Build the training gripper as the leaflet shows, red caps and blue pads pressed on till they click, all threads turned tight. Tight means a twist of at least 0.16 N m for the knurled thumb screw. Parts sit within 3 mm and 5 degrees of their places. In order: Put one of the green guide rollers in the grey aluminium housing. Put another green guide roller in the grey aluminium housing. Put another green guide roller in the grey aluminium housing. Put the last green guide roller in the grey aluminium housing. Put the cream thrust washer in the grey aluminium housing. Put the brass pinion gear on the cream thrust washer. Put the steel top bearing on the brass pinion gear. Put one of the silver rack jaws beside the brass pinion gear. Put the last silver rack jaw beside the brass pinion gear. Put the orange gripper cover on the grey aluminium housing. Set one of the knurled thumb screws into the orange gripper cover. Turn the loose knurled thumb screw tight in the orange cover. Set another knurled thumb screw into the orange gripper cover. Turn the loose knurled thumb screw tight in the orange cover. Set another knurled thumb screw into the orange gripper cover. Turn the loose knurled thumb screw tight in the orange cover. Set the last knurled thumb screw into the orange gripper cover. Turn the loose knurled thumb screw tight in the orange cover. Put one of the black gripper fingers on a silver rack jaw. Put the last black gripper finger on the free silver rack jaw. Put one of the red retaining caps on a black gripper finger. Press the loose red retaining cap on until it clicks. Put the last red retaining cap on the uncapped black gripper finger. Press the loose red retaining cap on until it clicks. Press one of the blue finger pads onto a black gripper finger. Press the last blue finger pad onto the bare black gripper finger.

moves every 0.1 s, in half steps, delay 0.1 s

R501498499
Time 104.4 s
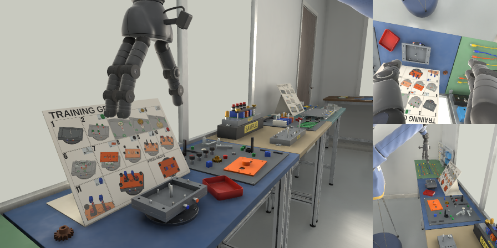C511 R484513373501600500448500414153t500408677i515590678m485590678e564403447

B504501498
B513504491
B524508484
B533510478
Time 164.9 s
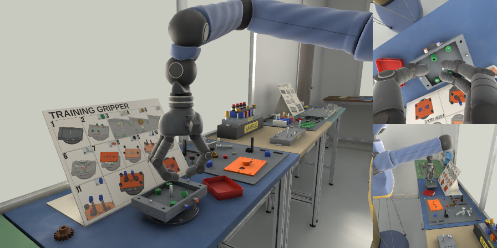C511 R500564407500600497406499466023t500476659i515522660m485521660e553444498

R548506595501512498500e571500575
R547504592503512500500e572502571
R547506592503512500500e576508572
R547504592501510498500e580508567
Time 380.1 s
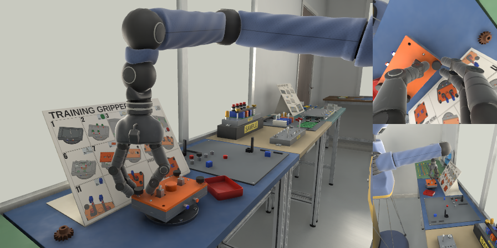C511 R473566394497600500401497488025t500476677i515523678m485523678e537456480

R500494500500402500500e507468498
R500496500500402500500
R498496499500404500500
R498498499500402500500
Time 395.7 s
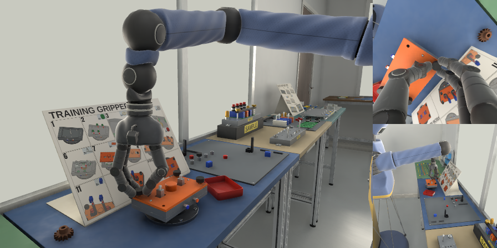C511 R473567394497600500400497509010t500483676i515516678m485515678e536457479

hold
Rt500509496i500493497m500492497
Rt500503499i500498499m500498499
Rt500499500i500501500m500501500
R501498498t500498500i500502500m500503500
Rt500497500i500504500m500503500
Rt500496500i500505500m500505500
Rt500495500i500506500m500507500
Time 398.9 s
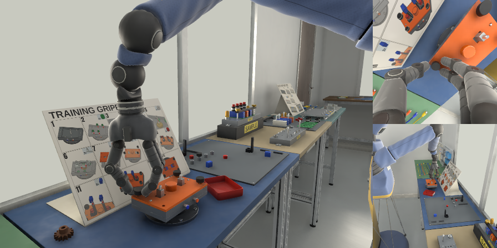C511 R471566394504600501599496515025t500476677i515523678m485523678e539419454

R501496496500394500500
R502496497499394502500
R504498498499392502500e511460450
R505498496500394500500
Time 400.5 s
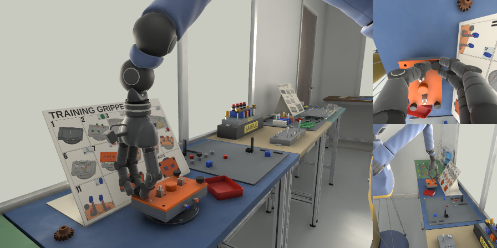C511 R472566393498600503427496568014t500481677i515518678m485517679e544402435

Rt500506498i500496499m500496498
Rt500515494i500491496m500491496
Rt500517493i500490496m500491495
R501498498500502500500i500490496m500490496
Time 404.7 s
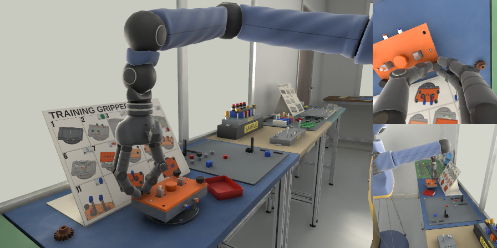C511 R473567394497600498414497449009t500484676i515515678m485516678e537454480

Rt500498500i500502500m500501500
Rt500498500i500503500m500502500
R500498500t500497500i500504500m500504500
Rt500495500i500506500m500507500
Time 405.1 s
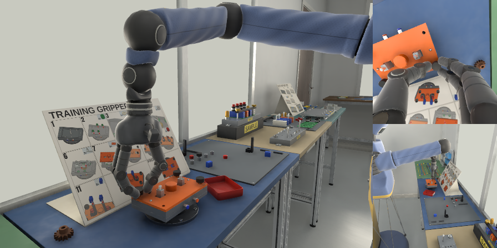C511 R473567394497600498414497450015t500481676i515517678m485519679e537453480

Rt500494500i500507500m500505500
Rt500496500i500507500
Ri500504500
Ri500500501
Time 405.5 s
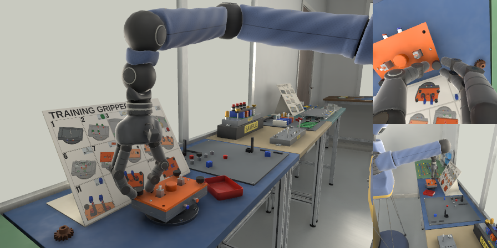C511 R472567395497600498413497450026t500475677i515525678m485523679e537453480

R501494496i500498500e501488496
R501484496i500498500e503472492
R502468497e510448490
R501452498e517418481
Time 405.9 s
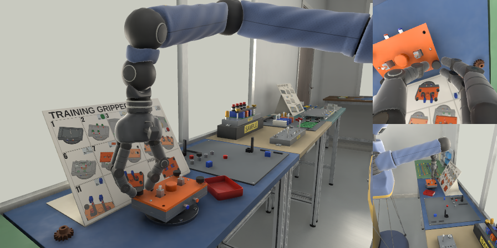C511 R473563394497600499414497450026t500475677i515523678m485523679e538447478

R507450508500492500500e524418488
R516460522500482500500e529446512
R530482546500468500500e535474540
R541498567498452499500e546484558
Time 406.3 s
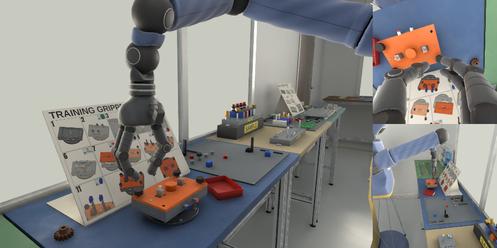C511 R476556400497600499421497439026t500475677i515523678m485523679e545433480

R550504582498444499500e556486568
R554506587500438500500e561490572
R557508587501436498500e559504574
R555506586501438498500e560502569
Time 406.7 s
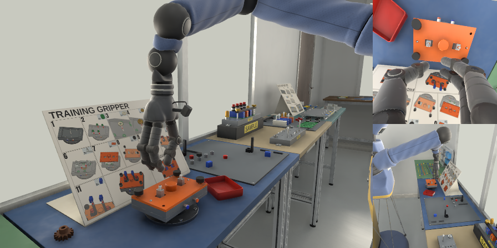C511 R487558418498600497456496410026t500475677i515523678m485523679e558431495

R554508587501438498500e563492562
R555506588501436498500e567486557
R557508587501436498500e570488557
R555506586500436500500e569490551
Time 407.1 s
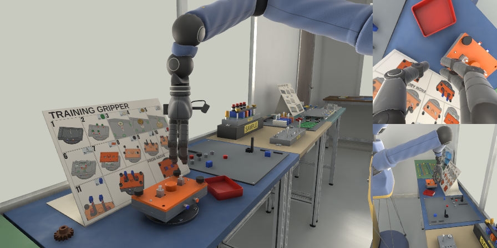C511 R499560438500600496502496400026t500475677i515523678m485523679e573428508

R555508588503436500500e569486545
R555506588503436500500e569486541
R554506587501436498500e568490540
R550506586501436498500e566492536
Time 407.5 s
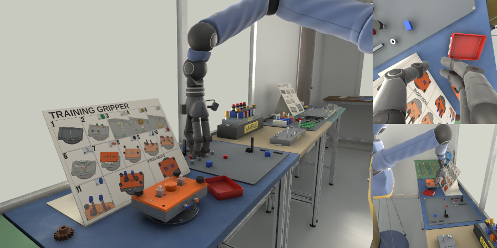C511 R511562458502600497548496412026t500475677i515523678m485523679e588425518

R540508589501436498500e558492530
R525508592503436500500e550500526
R508506595502436501500e543528536
R493506594503438500500e531536534
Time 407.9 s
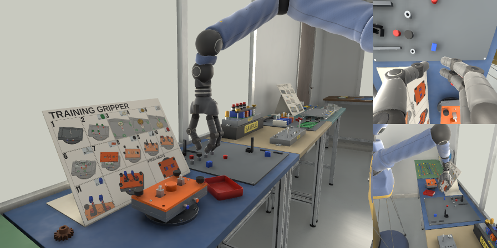C511 R517564478503600498583496445026t500475677i515523678m485523679e600426525

R485506592503442500500e517530523
R479504580503448500500e509524515
R483510561503460500500e504538518
R489518537503474500500e499540517
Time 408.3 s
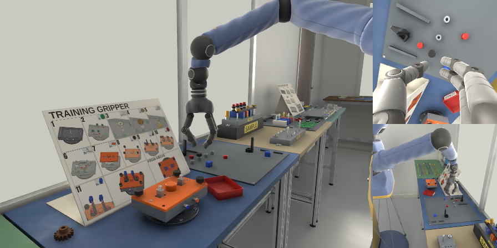C511 R514566496504600499598496480026t500475677i515523678m485523679e604432529

R495524519502488501500
R498522503502496501500
R500512497
R499504494
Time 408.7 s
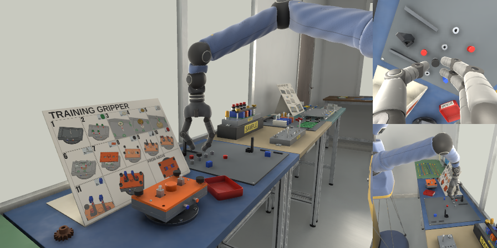C511 R513571498504600500599496486026t500475677i515523678m485523679e603436531

hold
R500500497
hold
hold
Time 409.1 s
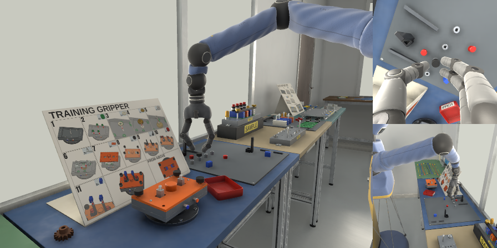C511 R513571498504600500599496485026t500475677i515523678m485523679e603437531

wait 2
R501504496
R502512494
R502520494
R502522497
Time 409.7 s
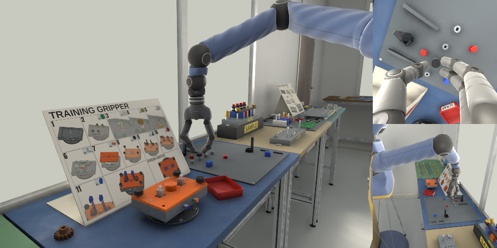C511 R513573498504600500599496485026t500475677i515523678m485523679e602439531

R501516498
R500510497
hold
hold
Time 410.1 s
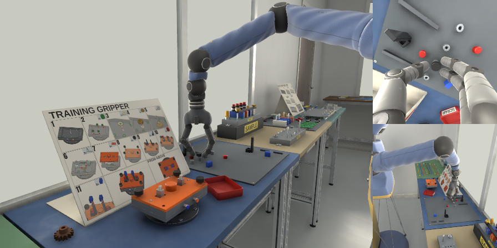C511 R513577498504600500599496485026t500475677i515523678m485523679e601441531

Rt500504500i500496500m500494499
Rt500505500i500495500
Ri500495500m500494499
Rt500505500i500495500m500495500
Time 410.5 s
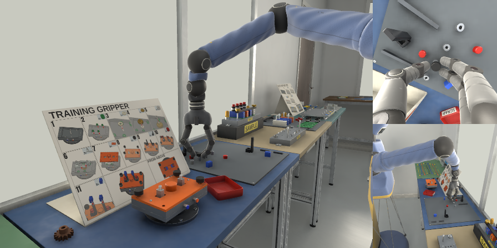C511 R513577498504600500599496485018t500479676i515520678m485519678e601441531

Rt500505500i500495500m500495500
Rt500500501i500495500
Rt500502499i500499499m500499499
Rt500506497i500496498m500496498
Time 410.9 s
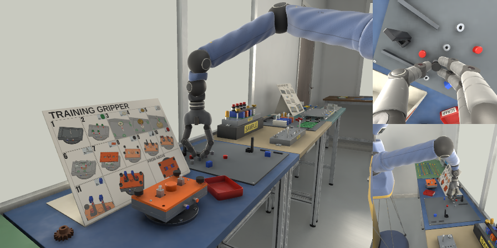C511 R513577498504600500599496485014t500480677i515516679m485516679e601441531

Rt500510495i500495497m500494497
Rt500510496i500493498
Ri500493498m500493498
hold
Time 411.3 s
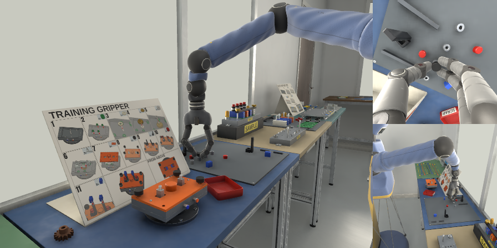C511 R513577498504600500599496485011t500482676i515516678m485516678e601441531

hold
R501486498i500493497m500493497
R501474498
R501464496
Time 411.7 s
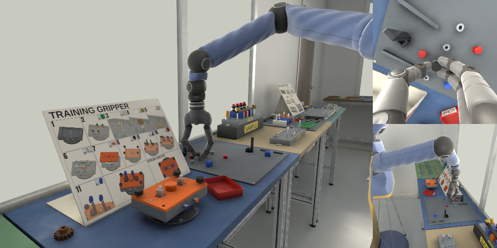C511 R513576498504600500599496485011t500482676i515516678m485516678e602439531

R501460493500498500500
R505464481500488500500e503478492
R509474462500476500500e496478489
R517482435500462500500e488478486
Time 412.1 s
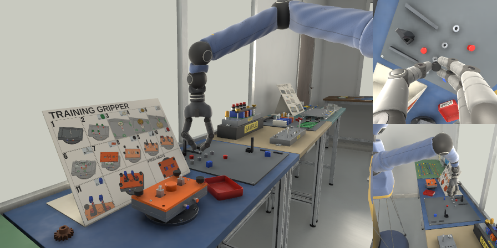C511 R514569495503600500600497491011t500482676i515516678m485516678e603434530

R520482415500448500500
R520482402501438498500
R516480398501434498500
R503480398498434499500e455474463
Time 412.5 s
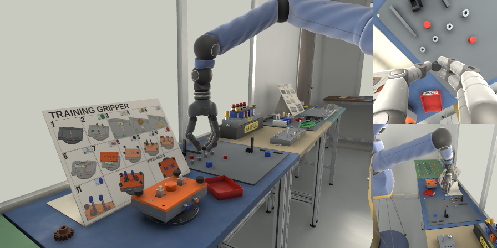C511 R518565477503600502595496531011t500482676i515516678m485516678e597428524

R491480397498434499500e447474457
R481482397498434499500e439474448
R473482398498434499500
R467480399500434500500
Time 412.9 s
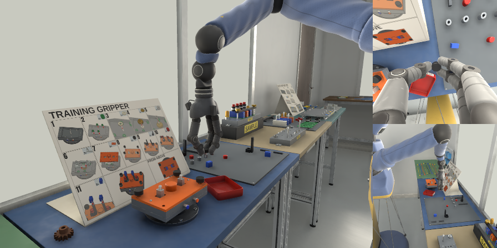C511 R515562456503600503568496573011t500482676i515516678m485516678e584421512

R466480397500434500500
R467480399498434499500e439478435
R467480399498434499500e443474430
R466480400499436502500e447478431
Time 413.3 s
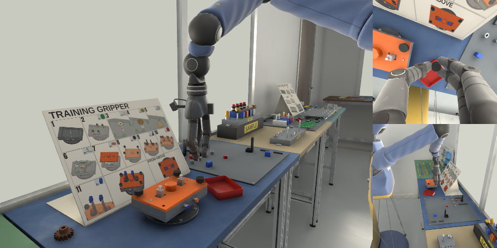C511 R508558434502600504524496597011t500482676i515516678m485516678e570415496

R466480400499436502500e451482432
R467480399499434502500e454484429
R466482397500434500500e453484426
R467480399500434500500e456482423
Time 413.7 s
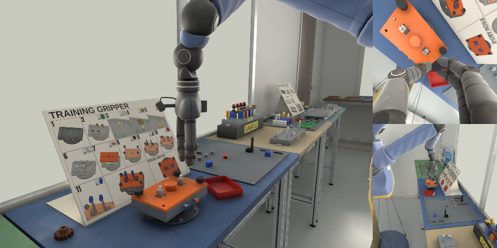C511 R500554413499600504475496597011t500482676i515516678m485516678e559410479

R467482399500434500500e462482422
R467482402497436500500e466484423
R468484407497438500500e471488427
R475492428499452502500e474496442
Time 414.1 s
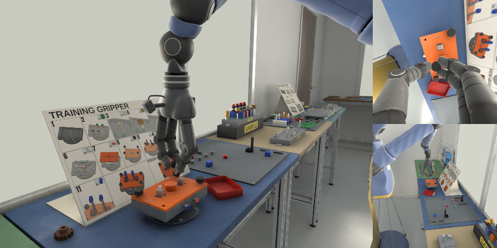C511 R493550392498600503432497574011t500482676i515516678m485516678e551406461

R483508447499466502500
R490522467499478502500
R495532484500488500500
R499540492
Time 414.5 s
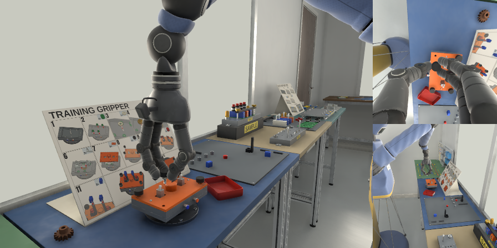C511 R489553382497600502417497556011t500482676i515516678m485516678e546408454

R501544496
R501534498
R503522500
R503510500
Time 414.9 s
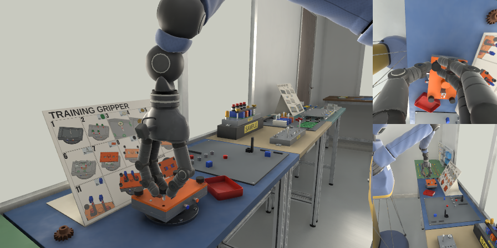C511 R489562381498600502416497555011t500482676i515516678m485516678e543413454

hold
R501500498
hold
hold
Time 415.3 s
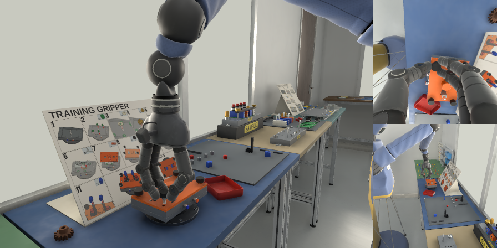C511 R489563381497600502417497555011t500482676i515516678m485516678e542413454

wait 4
R500498500499490502500
R500500500499480502500
R500502500499480502500
R500504497499486502500
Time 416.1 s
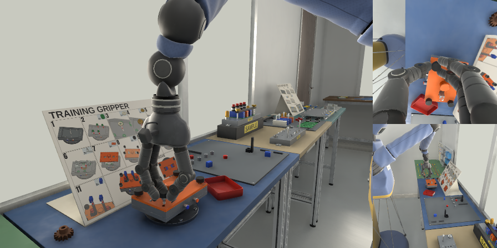C511 R489563381497600501412496547011t500482676i515516678m485516678e543413454

R500508497
R501510498500498500500
R501510498
R501510498
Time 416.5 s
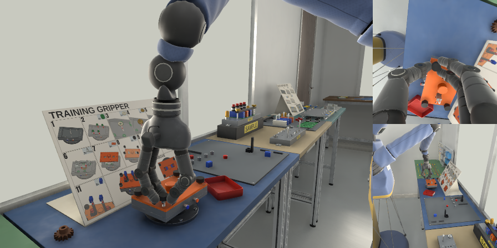C511 R489566382496600501410496543011t500482676i515516678m485516678e542414454

hold
hold
hold
R500498497500542500500t500510496i500492497m500492497
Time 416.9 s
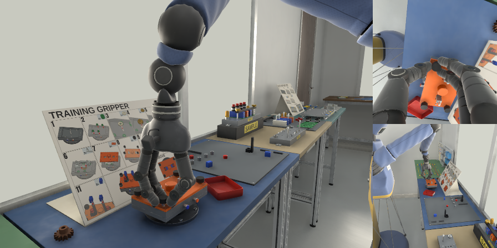C511 R489567382496600501410496543011t500482676i515516678m485516677e542415454

R498498496501584498500t500513495i500490496m500489496
R498498496501602498500e485536513
R498498496500602500500
R497498498500602500500
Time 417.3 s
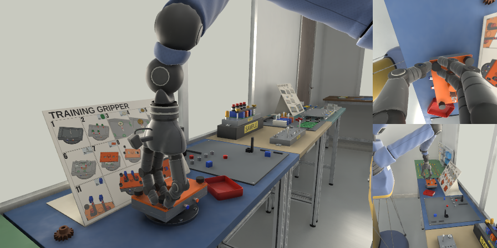C511 R488567381498600503449497586011t500483676i515515677m485515677e539422457

R497498498500602500500
R497498498500602500500e490536520
R498498499500602500500
R497498500500602500500
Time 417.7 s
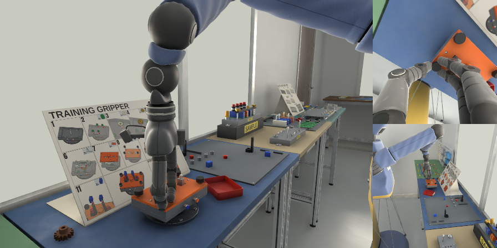C511 R488566381500600503523497597011t500482676i515515677m485515677e537430462

R497498500500600500500
R499498502500600500500
R499498502500602500500e496540525
R499498502500602500500
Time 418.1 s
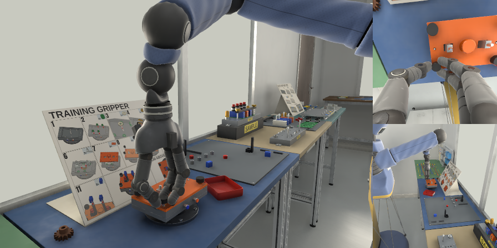C511 R487567381502600501584497554010t500483676i515515677m485515677e535439467

R500498503500600500500
R502498501498602499500e499540527
R502498501498600499500
R502498501500598500500
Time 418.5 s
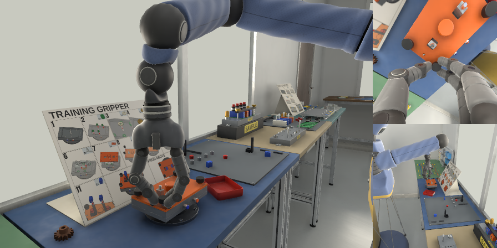C511 R487567382503600499598497482010t500483676i515515677m485515677e535447473

R503498500500598500500
R503498500500598500500e503534520
R503498500500596497500
R503498500500596497500
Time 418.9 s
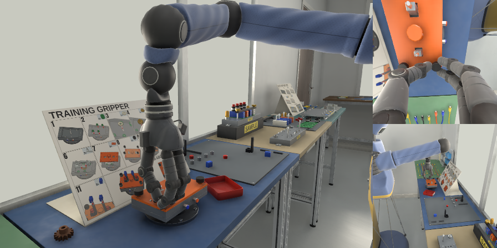C511 R487567382501600497561497421010t500483676i515515677m485515677e536455477

R503498500500594500500
R504498498500588500500e501516508
R504498498500586500500e504480501
R502498497500588500500e503486500
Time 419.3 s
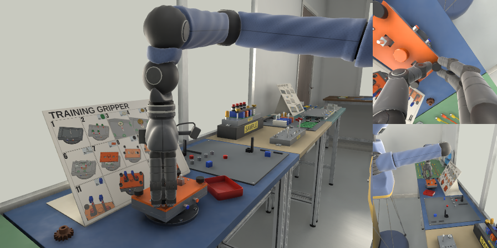C511 R488567383500600496496496400010t500483676i515516677m485516677e536457479

R502498497500592500500
R502498497498590499500e501510506
R502498497498586499500e502476494
R501498496500586500500
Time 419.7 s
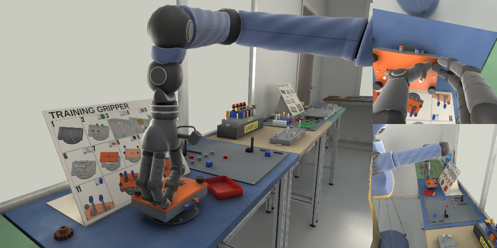C511 R488567383498600497435496424010t500483676i515516677m485516677e536456479

R501498496500590500500e497508498
R501498496498584499500
R500498497500550500500
hold
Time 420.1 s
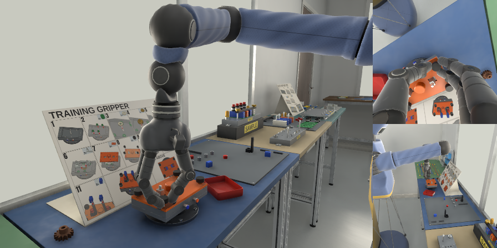C511 R489567382497600499403496476010t500483676i515515677m485515677e535458478

R500498497500502500500
hold
hold
Rt500509497i500493498m500493498
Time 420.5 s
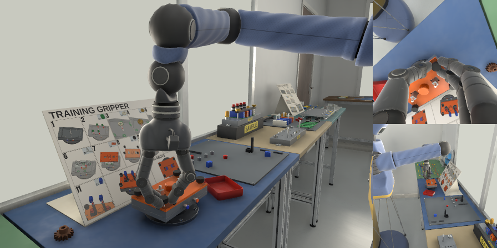C511 R489567382497600499402496478013t500481676i515516677m485516678e535458478

Rt500503499i500498499m500498499
Rt500499500i500501500m500501500
Rt500498500i500502500m500502500
Rt500497500i500504500m500504500
Rt500496500i500505500m500505500
R501498498
Rm500502500
Rm500501500
